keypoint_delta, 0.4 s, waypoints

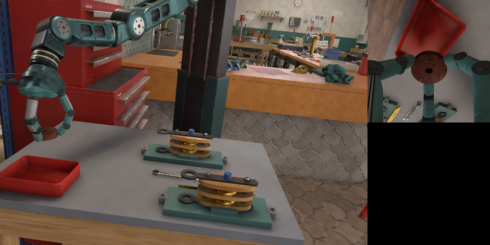R -313 287 676, 0 100 0, 7 0 100, 49, tips 0 -32 152, 29 17 152, -28 16 152. Base. Camera 1277, 3 33 94, 100 -10 0

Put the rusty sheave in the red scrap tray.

R500567500501499515499499485t500519493i468490486m531490486 B500500500
